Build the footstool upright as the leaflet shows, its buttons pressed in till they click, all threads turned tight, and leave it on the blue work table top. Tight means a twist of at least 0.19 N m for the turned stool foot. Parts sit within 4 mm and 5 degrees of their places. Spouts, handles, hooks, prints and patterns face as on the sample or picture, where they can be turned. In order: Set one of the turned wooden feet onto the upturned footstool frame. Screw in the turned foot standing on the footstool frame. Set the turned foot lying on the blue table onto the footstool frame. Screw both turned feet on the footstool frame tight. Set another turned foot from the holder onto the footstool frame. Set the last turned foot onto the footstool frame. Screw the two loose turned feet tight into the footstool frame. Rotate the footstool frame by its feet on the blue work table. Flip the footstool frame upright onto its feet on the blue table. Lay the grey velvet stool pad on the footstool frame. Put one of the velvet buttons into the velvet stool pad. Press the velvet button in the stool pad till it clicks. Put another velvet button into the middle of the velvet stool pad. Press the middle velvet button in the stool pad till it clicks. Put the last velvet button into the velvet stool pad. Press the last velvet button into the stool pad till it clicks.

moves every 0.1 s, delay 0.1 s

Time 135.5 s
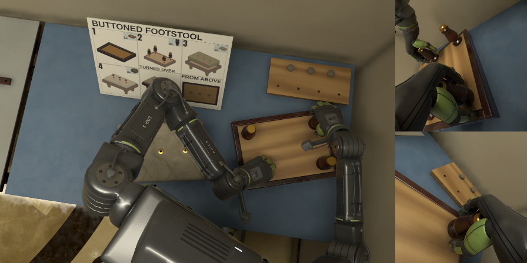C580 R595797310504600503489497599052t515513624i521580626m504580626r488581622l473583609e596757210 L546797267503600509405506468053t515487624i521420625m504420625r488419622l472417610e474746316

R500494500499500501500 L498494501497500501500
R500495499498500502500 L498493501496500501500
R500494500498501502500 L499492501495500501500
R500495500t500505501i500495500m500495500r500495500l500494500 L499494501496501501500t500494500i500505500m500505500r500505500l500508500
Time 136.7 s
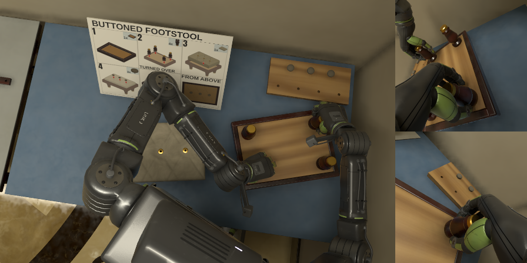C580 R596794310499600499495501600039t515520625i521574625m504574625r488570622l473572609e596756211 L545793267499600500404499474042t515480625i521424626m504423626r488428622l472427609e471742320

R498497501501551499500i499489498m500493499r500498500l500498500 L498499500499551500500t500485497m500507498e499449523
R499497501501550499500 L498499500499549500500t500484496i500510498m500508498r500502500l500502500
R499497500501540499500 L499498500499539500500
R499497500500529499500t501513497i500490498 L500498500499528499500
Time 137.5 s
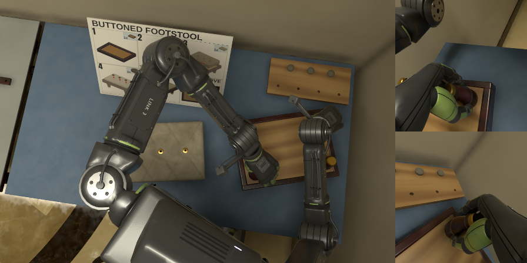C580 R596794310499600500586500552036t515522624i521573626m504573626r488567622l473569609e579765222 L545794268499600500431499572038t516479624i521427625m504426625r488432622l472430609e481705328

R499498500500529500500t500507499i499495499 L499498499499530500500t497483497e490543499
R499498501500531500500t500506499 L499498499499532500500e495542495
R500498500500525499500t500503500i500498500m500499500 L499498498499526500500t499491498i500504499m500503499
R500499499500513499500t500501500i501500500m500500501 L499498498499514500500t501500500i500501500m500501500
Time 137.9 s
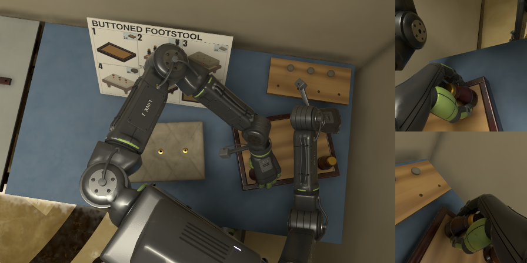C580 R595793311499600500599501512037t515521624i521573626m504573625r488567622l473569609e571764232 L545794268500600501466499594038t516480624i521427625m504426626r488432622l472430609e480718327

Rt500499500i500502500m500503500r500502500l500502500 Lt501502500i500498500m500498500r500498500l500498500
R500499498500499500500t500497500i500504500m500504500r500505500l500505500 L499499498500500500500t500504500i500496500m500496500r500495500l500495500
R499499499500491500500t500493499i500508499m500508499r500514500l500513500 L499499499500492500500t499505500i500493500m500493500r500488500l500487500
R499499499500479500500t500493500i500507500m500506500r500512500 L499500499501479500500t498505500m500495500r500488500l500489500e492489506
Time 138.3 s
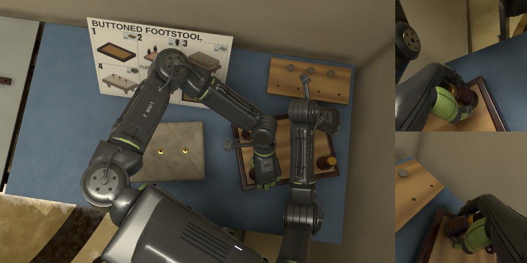C580 R596794311500600500600500501042t515519625i521575626m504575626r488569622l473571609e569764235 L545793268500600500477500597044t517483624i522425625m504424626r488431622l472428609e481720326

R499499499500470500500i500504500m500503500 L499500500501470500500t498503500e492479508
R499500499500468501500t500499500 L499499499500468500500
R498500499500469501500i500499500 L499499499500470500500t499500500e490494505
R499499499500470500500 L499499498500471500500e481519503
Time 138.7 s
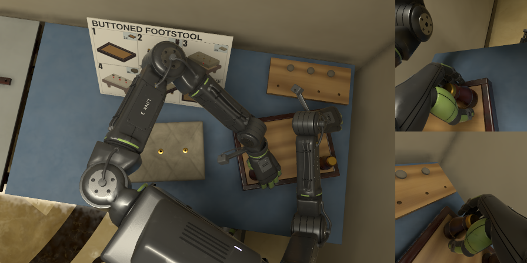C580 R596794311500600500593500538054t515512624i521581626m504581626r488581622l473582609e576766226 L545794268500600501443499582053t516487624i522420625m504420626r488419622l472418609e478713328

R499499499500471500500 L499499498500471500500t500499500e473540500
R499499499500468501500 L499499499500467500500e470554493
R498500499499461501500 L499500500501460500500
R499500498499455501500t500505500i500495500m500494500r500495500l500494500 L500500501501453500500t500495500i499505500m500506500r500505500l500507500
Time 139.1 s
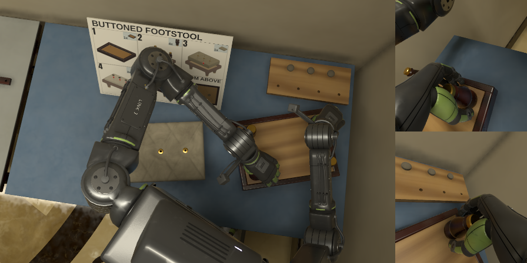C580 R595794311499600500566500575053t515513624i521581626m504581626r488581622l473582609e584764217 L545793267499600500413499550053t515487624i522420625m504420626r488419622l472418609e468727328

R500499498500451501500 L501499501501450499500
R501499499500451501500t500505500i500495500m500494500r500495500l500494500 L501499500501450499500t500495500i500505500m500506500r500505500l500506500
R501498500501467501500t500504500i500494500m500499500r500494500l500496500 L500499499501466499500t500496500i500499500m500500499r500505500l500503500
R500498500501485501500t500504500 L498499499501485500500t500496500i500499500r500505500
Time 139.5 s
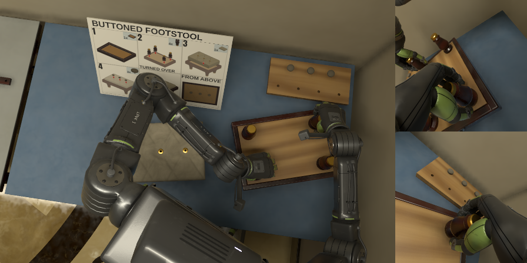C580 R595794310500600499503501600044t515517624i521576626m504576626r488576622l473577609e595757211 L545793268500600499402500481044t515483624i521423625m504424626r488423622l472424609e466748318

R498499499500497500500t500504500i500499499 Lt499500500i500501500m500502499r500505500l500503500
R499499499500504500500i500497499m500497499r500496500l500496500 L498499499501504500500t500495499i500505500m500504500r500502500l501501500
R499499500500521500500t501510498i499493499m500495499 L499500499500522500500t501489498i500508499m500506499r500502500l501502500
R498498500500540499500t501516496i499489498m500493498 L499500499500541501500t501484497i500510499m501507499
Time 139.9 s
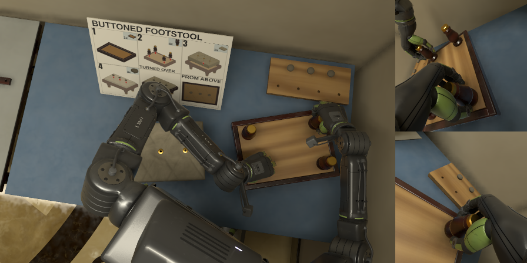C580 R596794310500600500492500600040t515520624i521575625m504575626r488571622l473573609e597755211 L545793268500600500404500470042t515480624i521423625m504424625r488429622l472427609e467750315

R498498501500549499500 L498499500500549501500e496455529
R499497501501550499500t502516497i500488498m501493499r500498500l500498500 L498499499499549500500t501484497i499510499m501507499r500502500l500502500
R500496500501546499500 L498499499499546500500i499510498m500508498
R500496500501541499500t503516497 L499499499499540500500
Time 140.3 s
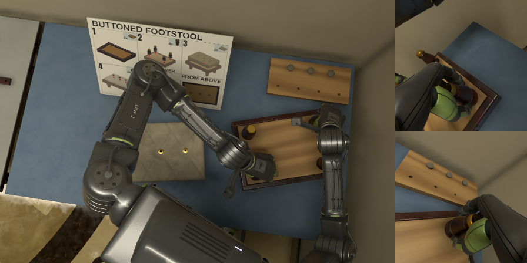C580 R596794310499600500553501585037t514521624i521573625m504573625r488568622l472570609e587762214 L545793268499600501406499535038t515478624i521425626m504425625r488430622l473428609e466734326

R500496500500537499500t503515497i499490498m500494498 L499499499499536500500
R500495500500536499500t502512498i499492499m500496499 L499499499499535500500t501486497i500508499m501507499
R500495500500536499500t502510499i499493499 L499499498499536500500t500486497m501506499e515503494
R500495500501536499500t501509499i499494499m500497499 L499499498499537500500e512520490
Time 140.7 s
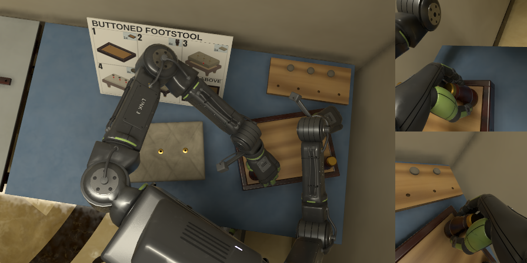C580 R596794310499600500591501542037t515521624i522573626m504573626r488567622l472569609e576766224 L545793268499600501439499579038t516479624i521425625m503426625r488432622l473429609e474720328

R499495500501532499500t501506499i499496499m500498499 L499499497499533500500t499491498i500505499m500503499
R499495500500519499500t500501500i500499500m500499500 L498499497499520500500t500498500i500501500m500501500
Rt501499500i500502500m500501500r500502500l500502500 Lt500501500i500498500m500498500r500498500l500498500
R500496499500500499500t501497500i500503500m500503500r500504500l500504500 L499499497500501500500t500503500i500495500m500495500r500496500l500496500
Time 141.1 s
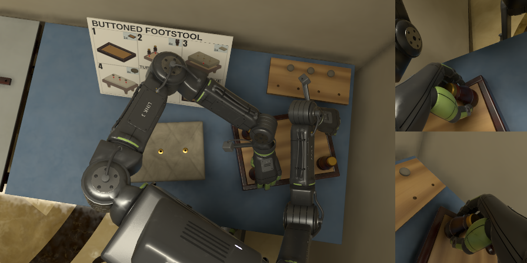C580 R595794310499600500600501501039t514520625i522574626m504574626r488567622l472569609e569764234 L545793268500600500477500597039t516480624i521426625m503426625r488432622l473429609e479725325

R499499499500492500500t501493499i500508499m500507499r500511500l500512500 L499499498500493500500t500507500i500492500m500492500r500489500l500489500
R499501499499478500500i500506499r500512500l501510500e515503483 L499500499500478500500i500496500m500495500r500489500l500490500
R499501499499467500500t500496500l500508500 L499500501501466500500t500504500
R499501498500463501500i499500500m500501500l500504500 L499499500501462500500t499501500m501500500l500497500e480497508
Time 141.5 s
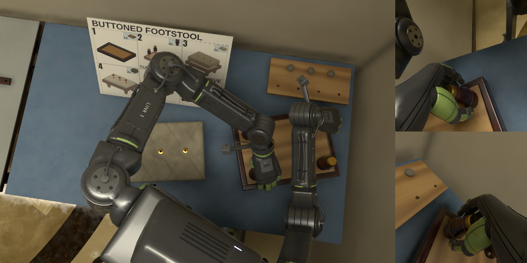C580 R596793311500600500599500515052t515513624i522580625m504580626r488576622l473579609e572764231 L545794267499600500464500593052t516486625i521419626m503419626r488422622l473420609e477725326

R498500498500462501500t500501500 L499499498500463500500e476519501
R499499498500462500500t500501500m500499500 L499499497500463499500t499499500e471542492
R499500499500458501500 L500499499500458499500e468560480
R498501499499452501500 L500500500501452500500e475561471
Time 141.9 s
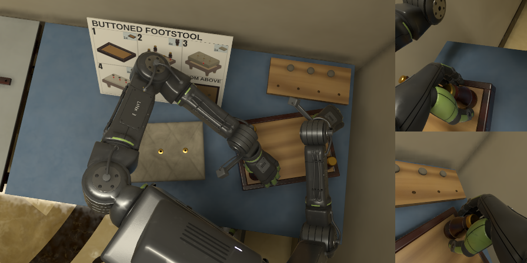C580 R596793310500600500576500565053t515513624i521580625m504581625r488580622l472583609e582765219 L545793267499600500421499561053t515487625i521420626m504419626r488419622l473417609e467732326

R499500499499449501500t500505500i500495500m500495500r500495500l500495500 L500500501501448500500t500495500i500505500m500505500r500505500l500506500
R500499498500448501500 L500498501501446500500
R501499499501455502500t500505500i500495500m500495500r500495500l500495500 L500498500501454500500t500495500i500505500m500505500r500505500l500505500
R501498499501474501500t500504500i500495500m500495500r500495500l500495500 L500499500501473500500t500495500i499500500m500500499r500505500l500505500
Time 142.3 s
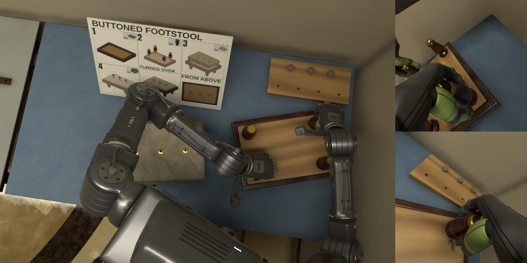C580 R595794310500600499513501599046t515516624i521577625m504577625r488577622l472579609e594757211 L545793267499600499400499492047t515484625i521422626m504422626r488422622l473422609e460754313

R500498500500491501500t500504500i500495500 L499500500501490500500t500496500r500504500
Rt500504500i501500500m500499500 Lt500499500i500502500m500501500r500505500l500504500
R498499500500500500500t500504499i500498499m500498499r500496500l500496500 Lt500494499i500506499m500503500
Rt501511498i500495499m500497499 Lt501488497i500509498m500505499
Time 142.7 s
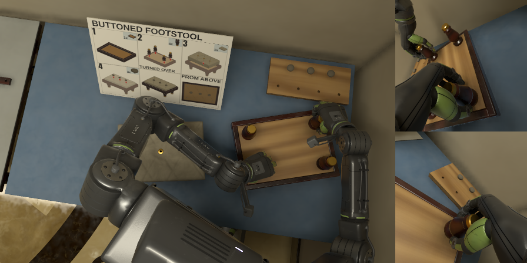C580 R596794311499600500489500599040t515519624i521574626m504574626r488572622l472574609e597754212 L545793268500600499405500468043t515480625i521423626m504422625r488428622l472426609e463760307

Rt501517496i499491498m500495498 Lt501484496i500511498m500506499
Rt501516497
R499499500500502500500t501516497i500490499m500494499r500499500l500499500 L498499500500502500500t501485497i500511499m500506499r499501500l500502500
R499499500500510500500 L498500500500510500500
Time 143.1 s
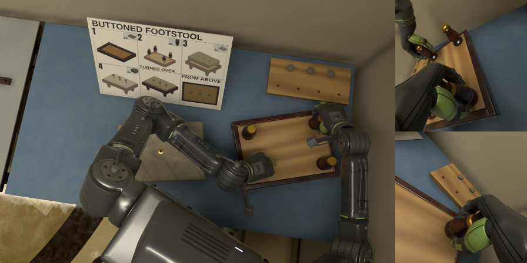C580 R596794310499600500489500599038t515521624i521574625m504574625r488569622l472571609e597754211 L545793267500600500405500468038t515478624i521424625m504424625r488430622l472427609e463760307

R499498500500528499500 L499500499500528500500e493479523
R498498500500543499500t502516497 L498500499500543500500
R499498501501550499500 L498500499499550500500
R499497501501551499500t502512498i499492499 L498500499499551501500
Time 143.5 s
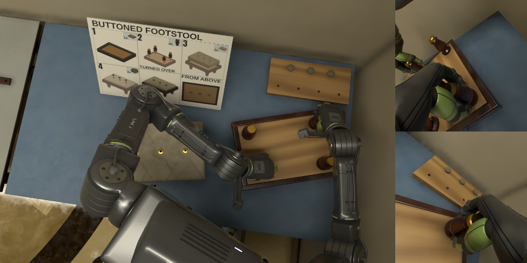C580 R596794310499600499525501597037t514521624i522573626m503574626r488568622l472570609e593759212 L545793267499600501400499504038t515478624i521425626m504424625r487431622l472429609e460752315

R500497501501548499500t502511498i499493498m501495498 L499500499499548500500
R500497500501545499500t503510498i499494498 L499500499499544500500
R500496500500543499500t502509499i499495499m501496499 L499499499499542500500
R500496500500544499500t502510498i499494499 L499499498499544500500
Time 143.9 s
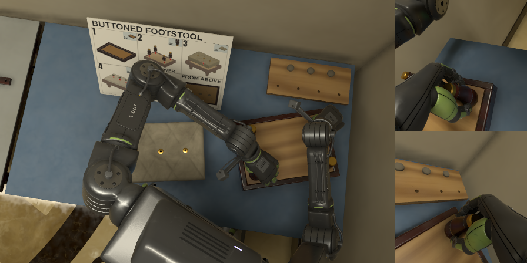C580 R596794310499600501582501557038t515521624i522573625m504573625r488568622l472570609e580765221 L545793268500600501427499568038t515478624i522425626m504425625r487431622l472429609e466735325

R500496500500544498500t501511498i499493499m500496499 L499499497499544500500t501488497i499508498m501504499
R500496500500531498500t501505499i500497499m500498499 L499499497499532500500t500495499i500503500m500502500
R500496500500514499500t500499500i500501500m500501500r500501500l500501500 L499499497499515500500t499500500i500499500m500499500r500499500l500499500
Rt501497500i500503500m500503500r500503500l500503500 Lt500502500i500497500m500496500r500497500l500497500
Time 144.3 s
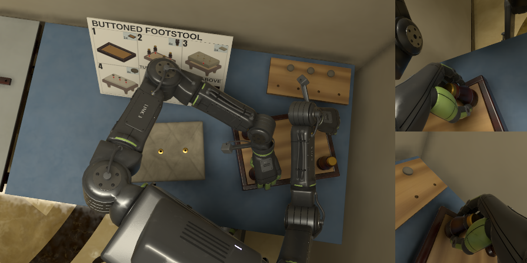C580 R595795311499600500600501503038t515520624i521574625m504574626r488568622l472570609e569764234 L545794268500600501475499597039t515479624i521426626m504425625r487431622l472429609e476732323

R499496499500497499500t501496500i500505500m500505500r500505500l500505500 L499499497500497500500t500503500i500494500m500494500r500495500l500495500
R499499499500481500500t500494500i500506500m500506499r500512500l500512500e514503485 L499500498500482500500t500506500i500494500r500489500l500489500
R499501498499464501500t500495500i500504500l500510500 L499500499500464500500t500506500m500498500e475506506
R499501498499454501500t500497500m500502500 L499500499500455500500t500504500i500499500e465524499
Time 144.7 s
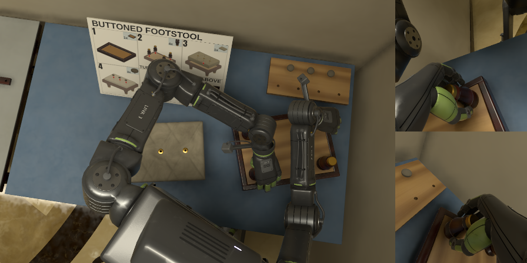C580 R595793311500600501599500510048t515516624i522579625m504579626r488574622l472576609e571764232 L545793268500600500468500595049t515484624i521420626m504420625r487425622l472424609e474732324

R498501498500451501500 L499498498500452500500t500501500e462545485
R498500498500450501500 L499499499500450500500t500499500e466555472
R498500498499448501500 L500500500501448500500
R499500499500446501500t500506500i500495500m500494500r500495500l500495500 L500500500501445500500t500494500i500505500m500505500r501505500l500505500e489543464
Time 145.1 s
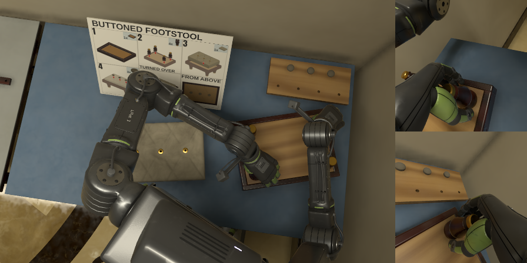C580 R596794310500600500570501572053t515513624i521580625m504581626r488581622l472583609e584764218 L545793267500600500415500553053t515488624i521419626m504420625r487419622l472417609e460748319

R500500499500446501500 L501498500501445500500
R501500498500451501500t500506500i500495500m500494500r500495500l500495500 L500498500501451500500t500495500i500505500m500505500r500505500l500505500
R500499499501469501500t500504500i500495500m500495500r500494500l500495500 L499499500501469500500t500496500i500506500m500499500r500505500l500505500
R499498500501488501500t500504500 L498500500501488500500t500496500i499501500r500505500
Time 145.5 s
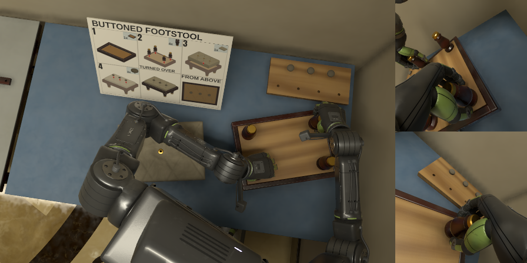C580 R596794310500600499501501600042t515518624i521576625m504575626r488576622l472578609e596756211 L545793267500600499402500479044t515482624i522423626m504423625r488423622l472422609e458764303

R498499500500498501500t499500500i500499500m500499500r500494500l500494500 Lt500499500i499502500m500501500r500505500l500504500
R498499500500506500500t500507499i499497499m500498499 L497499500501506501500t500496499i499505499m500503500r500504500l500503500
R498499500500524500500t501514497i499493498m500497498 L498499499500525501500t501490498i500509498m500505499
R498498500500542500500t502517496i499492498m500495498 L498500499500542500500t501484497i500512498m501506499
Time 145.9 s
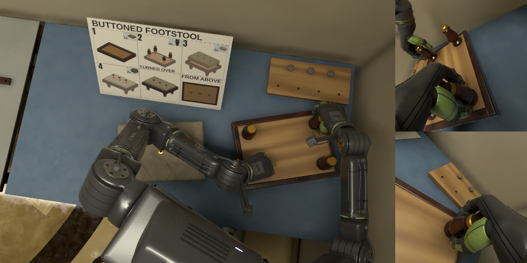C580 R596794311500600500493500600040t515519624i521574625m504573626r488570622l472572609e597755211 L545793267500600500404500471042t515480624i521424626m504423625r488429622l472427609e459766301

R499497501501551499500t502515497 L498500500499552500500
R499496501501554498500t502515497i500490499m501493499r500498500l500498500 L498499500499555500500t501485497i499512498m501506499r500501500l500502500
R500496501501555498500 L498499499499554500500m500506499
R500495501501553499500 L499499499499551500500
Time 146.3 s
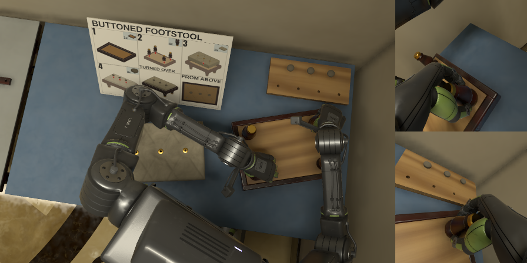C580 R596794310499600499558501582037t514522624i521574625m504573625r488569622l472571609e587762215 L545794268499600501408499540038t515478624i521425626m504424625r488431622l472429609e458752316

R500495500501552499500 L499499499498552500500t502484497
R500495500501552498500t502513497i499493498m500495498 L499499499498552500500t502485497i500510498
R500494500500541498500t501506499i500496499m500498499e478491536 L499499498499541499500t500493499i500505500m500502500
R500494500500521499500t499500500i500501500m500501500 L499499497499521499500t499500500i500499500m500499500
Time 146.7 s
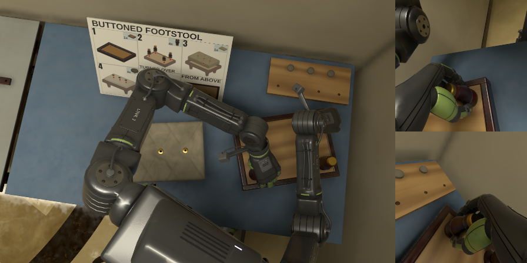C580 R595795310499600501598501519037t515521624i522573626m504573626r488567622l472569609e573765230 L545794268499600501461499592038t515479624i521426626m503425625r488431622l472430609e470741321

Rt500498500i500502500m500502500r500503500l500503500 L499499497t499502500i500497500m500497500r500497500l500497500
Rt501496500i500504500m500504500r500505500l500505500 L499499498500499500500t499503500i500495500m500495500r500495500l500495500
R499499499499485500500t501494500i500507500m500507500r500512500l501511500 L500500498500485500500t500506500i500494500m500495500r500488500l500487500
R499501499499464500500i500505500m500505500r500512500l501510500 L500500499500465500500t500505500
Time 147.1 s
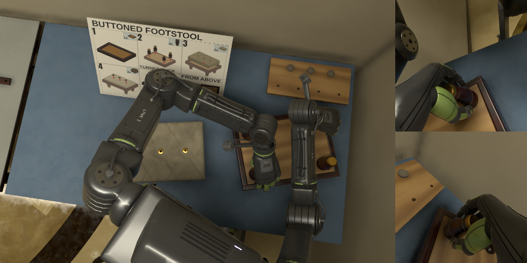C580 R596793310500600501600500500043t514518624i522576625m504576626r488570622l472572609e570763234 L545793267500600500478500597045t515483625i521423626m503423625r488429622l472428609e474740320

R499502498499451501500i499503500l500508500 L499499499500452500500t500504500e463525494
R498500498499447501500t500499500m500500499r500503499 L499499499501447500500t500501500e462539481
R498500498500446501500 L499499499501446500500m501500500
R498500498500445501500 L500499500501445499500e481535471
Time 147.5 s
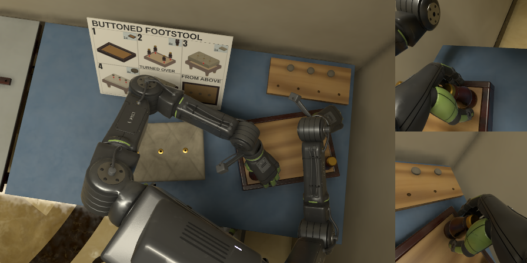C580 R596794311500600499581501559053t515513624i521581626m504581626r488581622l472582609e581765221 L545794267499600500425499566053t515487625i521419626m503420625r488419622l472417609e461750317

R499501498500445501500t500506500i500495500m500495500r500495500l500496500 L501499500501445499500t500494500i500505500m500505500r500505500l501505500
R500500499500446502500 L501499500501446500500t500495500m500505500
R501499499500454502500i500495500l500496500 L500498500501453500500t500495500i500505500m500505500r500505500l500505500
R501498500501474501500t500504500i500495500m500495500r500495500l500496500 L499498500501473500500t500496500m500501500r500506500l500505500
